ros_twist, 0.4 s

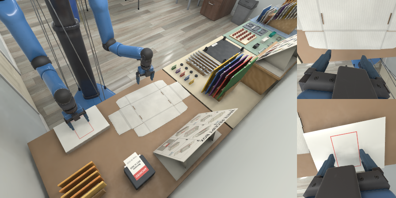R 548 -76 71, 17 5 -98, 28 -96 0, 80. L 382 399 93, 0 0 -100, 0 -100 0, 94. Base. Camera 1062 70 914, -51 28 -81, 40 92 7

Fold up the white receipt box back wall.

right_twist: {linear: {x: 0.005, y: -0.021, z: -0.064}, angular: {x: 0.00, y: 0.00, z: 0.00}}
right_gripper: {position: 0.080}
left_twist: {linear: {x: 0.000, y: 0.000, z: 0.000}, angular: {x: 0.00, y: 0.00, z: 0.00}}
left_gripper: {position: 0.094}
cmd_vel: {linear: {x: 0.000, y: 0.000}, angular: {z: 0.000}}
